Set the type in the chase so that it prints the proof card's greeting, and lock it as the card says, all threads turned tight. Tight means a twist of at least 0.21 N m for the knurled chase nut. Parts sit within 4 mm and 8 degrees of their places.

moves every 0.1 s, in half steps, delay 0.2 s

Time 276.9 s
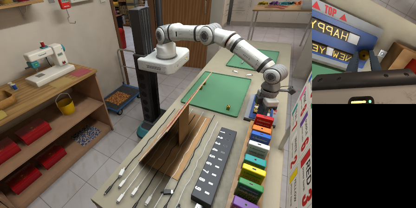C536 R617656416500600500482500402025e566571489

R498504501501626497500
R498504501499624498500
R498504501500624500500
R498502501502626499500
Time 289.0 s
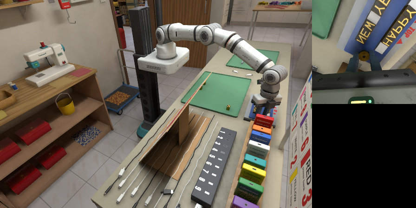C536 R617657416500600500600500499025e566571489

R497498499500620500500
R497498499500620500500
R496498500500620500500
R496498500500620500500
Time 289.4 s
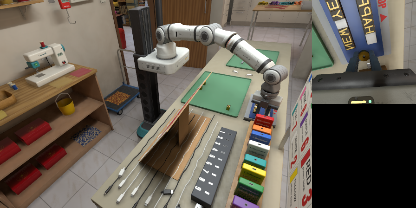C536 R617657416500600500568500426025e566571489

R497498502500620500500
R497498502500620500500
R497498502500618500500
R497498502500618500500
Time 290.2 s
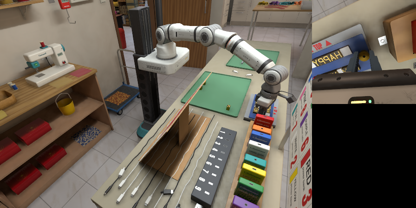C536 R617657415500600500419500442025e566572489

R499498505502620499500
R499498505502618499500
R500498504501618497500
R500498504501620497500
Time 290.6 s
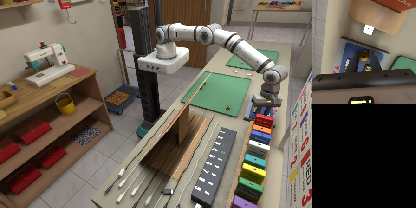C536 R617657415500600500403500523025e566571489

R500498504501620497500
R500498504501618497500
R502498503501618497500
R501498502499620498500
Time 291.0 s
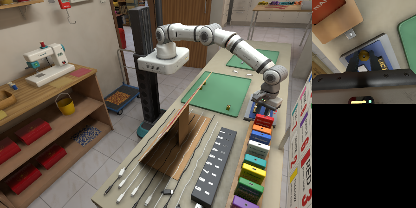C536 R617657415500600500452500588025e566571489

R501498502500620500500
R501498502500612500500
R501498502499572498500
hold
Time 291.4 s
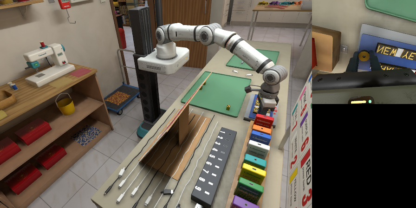C536 R617657416500600500534500594025e566571489

R500498500500506500500
hold
R500498500500500500500
R500498500500498500510
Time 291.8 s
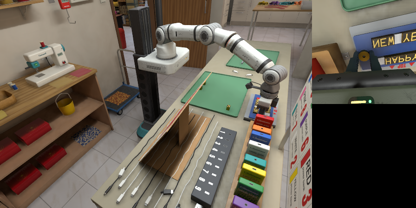C536 R617657416500600500562500578025e566571489

R500498500500498500506
hold
hold
R500500500500494500500
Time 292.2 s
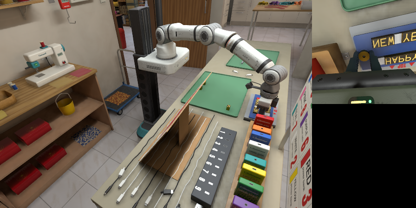C536 R617657416500600500562500579025e566571489

R498500501500454500500
R498500501500410500500
R500500500500386500500
R500500500500382500500
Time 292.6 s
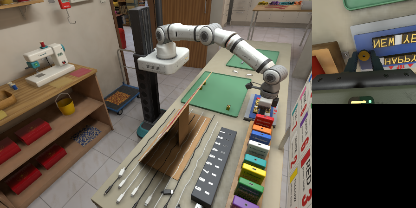C536 R617657416500600500552500585031e566571489

R501500502501380502500
R500498500501380502500
R500500500500380500500
R498500501500382500500
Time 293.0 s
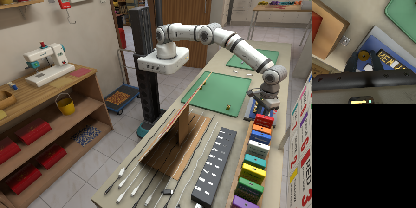C536 R617657416500600500473500596031e565571489

R498498501500382500500
R500498500500380500500
R500500500500380500500
R498500501499380503500
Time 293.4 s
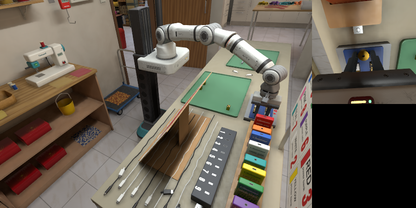C536 R617657416500600500410500544031e565571489

R498498501499382503500
R501498502500382500500
R500500500500380500500
R500500500500380500500
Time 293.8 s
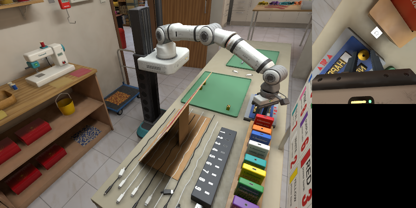C536 R617657416500600500408500461031e566571489

R500498500500380500500
R500500500500382500500
R498498501498382501500
R500500500498380501500
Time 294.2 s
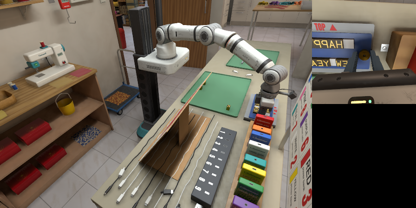C536 R617657416500600500468500405031e566571489

R500498500498380501500
R500500500501382502500
R500498500501382502500
R500500500500380500500
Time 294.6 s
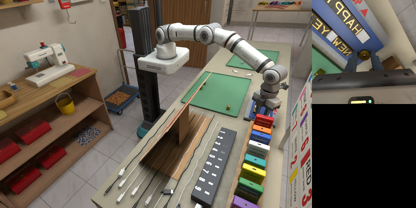C536 R617657416500600500550500413031e566571489

R500500500500380500500
R498498501500388500486
R500500500500428500500
hold
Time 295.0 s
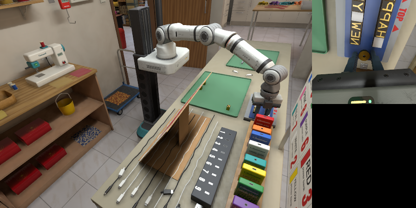C536 R617657416500600500598500480031e566571489

R500500500500496500500
R498500501500508500500
R498500501500546500500
R498500501500590500500
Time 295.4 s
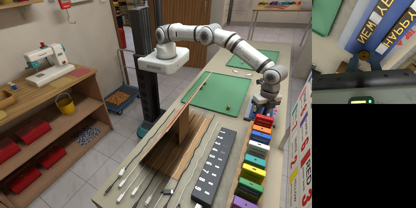C536 R617657416500600500599500512025e566571489

R498500501500614500500
R498500501500620500500
R498500501500620500500
R498500501500622500500
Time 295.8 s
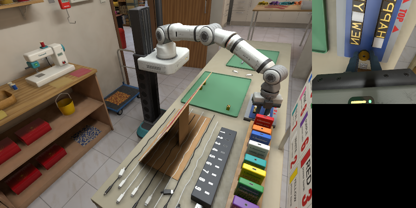C536 R617657416500600500592500461025e566571489

R498500501500622500500
R497500502499620498500
R497500502499620498500
R497500502500620500500
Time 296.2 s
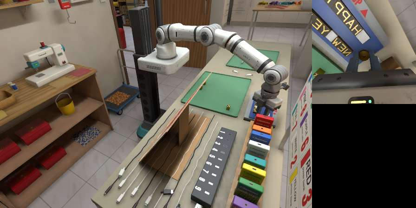C536 R617657416500600500531500405025e566572489

R497500502503620501500
R497500502502620499500
R498500504502622499500
R498500504502622499500
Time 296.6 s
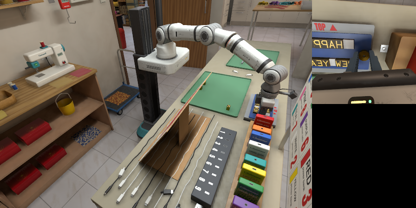C536 R617657415500600500450500413025e566571489

R498500504502620499500
R498500504502620499500
R498500504502620499500
R498500504502620499500
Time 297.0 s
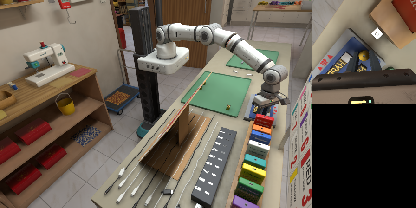C536 R617657415500600500402500480025e566571489

R499500503501620497500
R499500503501622497500
R499500503501622497500
R499500503500620500500
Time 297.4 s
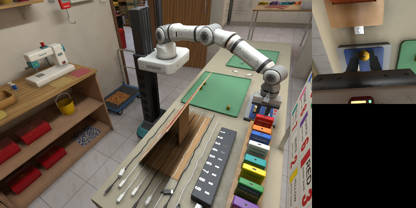C536 R617657415500600500420500560025e566571489

R499500503500620500500
R499500503500620500500
R501500502499620498500
R501500502499612498500
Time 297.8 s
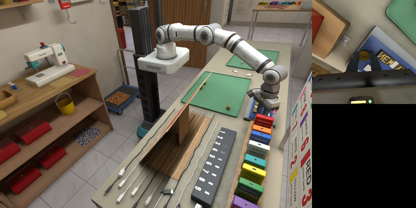C536 R617657416500600500492500600025e566571489

R501500502500574500500
R501500502500530500500
hold
hold
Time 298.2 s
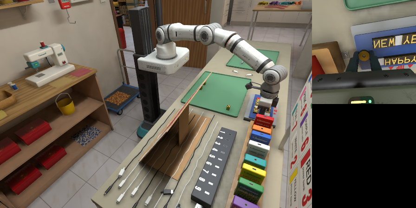C536 R617657416500600500560500580025e566571489

R500500500500500500510
R500500500500500500506
hold
hold
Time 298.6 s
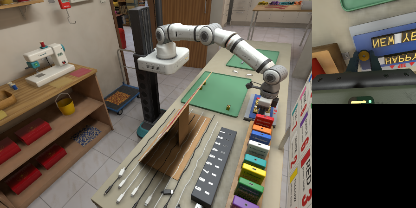C536 R617657416500600500562500578026e566571489

R500498500500492500500
R498498501500452500500
R498498501500410500500
R500498500500386500500
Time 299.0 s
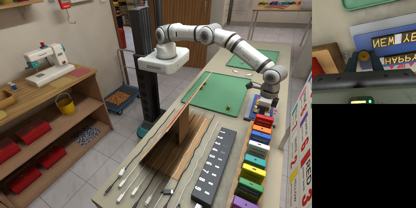C536 R617657416500600500558500581031e566571489

R500500500500382500500
R500500500501380502500
R500500500501380502500
R500500500500380500500
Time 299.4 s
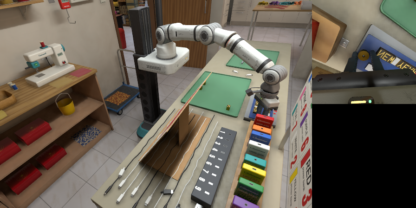C536 R617657416500600500483500599031e566570489

R498500501500382500500
R498498501500382500500
R500498500500382500500
R500498500501380502500
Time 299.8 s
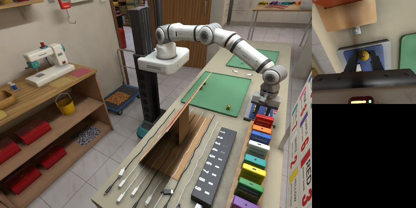C536 R617657416500600500415500553031e565571489

R500500500501380502500
R501500502500380500500
R500500500500382500500
R498498501498382501500
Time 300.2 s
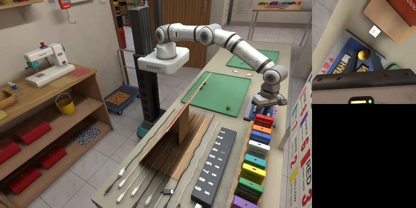C536 R617657416500600501404500471031e566572488

R498500501498380501500
R500498500500380500500
R500498500501380502500
R500500500501382502500
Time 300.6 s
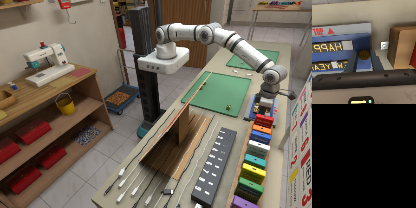C536 R617657416500600500458500409031e566570489

R501500502500382500500
R500500500500380500500
R497498499498380501500
R500500500498380501500
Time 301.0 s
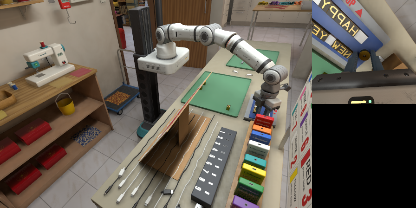C536 R617657416500600500540500408031e566571489

R500498500500382500500
R500498500500382500500
R500498500500388500486
R500498500500428500500
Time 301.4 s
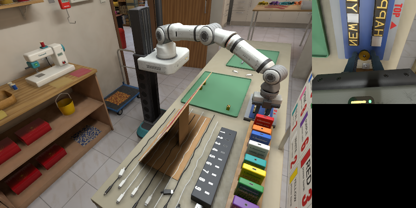C536 R617657416500600500595500469031e566571489

R500500500500470500500
hold
R498500501500508500500
R498500501500550500500
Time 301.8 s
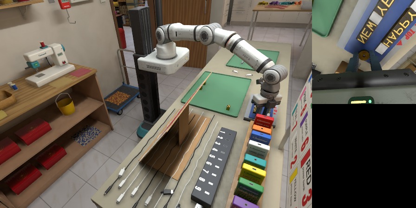C536 R617656416500600500599500512026e566571489

R498502501500592500500
R498502501500616500500
R498502501500622500500
R498502501500622500500
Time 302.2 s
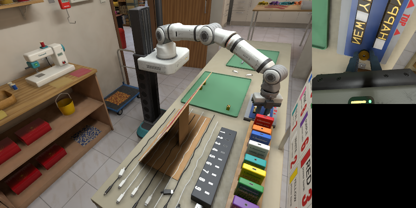C536 R617656416500600500596500471025e566571489

R498502501500622500500
R498502501499622498500
R497502502499624498500
R497502502502624499500
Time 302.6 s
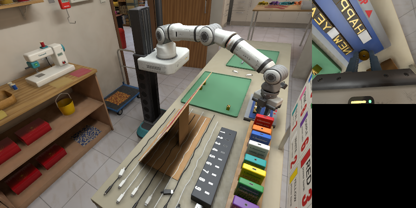C536 R617657416500600500540500409025e566571489

R497500502502622499500
R497500502502622499500
R497500502502622499500
R498500504502622499500
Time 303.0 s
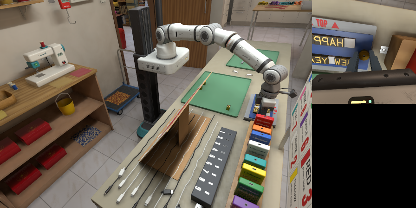C536 R617657415500600499457500410025e566571489

R498500504502622499500
R498500504502624499500
R498500504502624499500
R498500504502624499500
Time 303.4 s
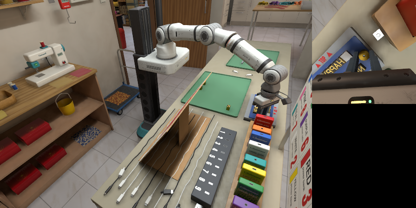C536 R617657415500600499404500473025e566571489

R498500501502616499500
R497500499500576500500
R497500499500532500500
hold
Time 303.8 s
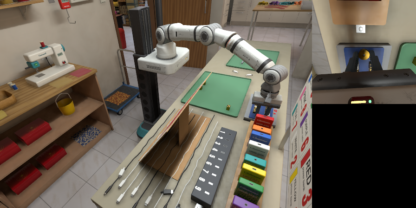C536 R617657416500600500414500551027e566571489

hold
R498500501500528500500
R498500501500558500500
R498500501500572500500
